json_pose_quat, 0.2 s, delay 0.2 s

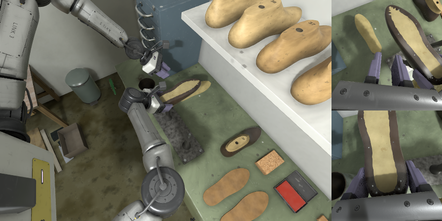R 512 241 1041, 75 12 -65, 16 -99 1, 70. L 563 351 1092, 61 -33 -72, -48 -88 0, 24. Base. Camera 398 -128 1645, 15 46 -87, 93 -36 -3
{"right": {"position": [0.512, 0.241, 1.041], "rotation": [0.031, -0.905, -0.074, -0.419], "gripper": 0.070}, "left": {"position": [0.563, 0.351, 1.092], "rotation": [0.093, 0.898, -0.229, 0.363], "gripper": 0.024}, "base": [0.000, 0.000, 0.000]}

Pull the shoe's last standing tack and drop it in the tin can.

{"right": {"position": [0.524, 0.240, 1.037], "rotation": [0.031, -0.904, -0.069, -0.421], "gripper": 0.058}, "left": {"position": [0.620, 0.272, 1.116], "rotation": [0.125, 0.872, -0.308, 0.360]}}
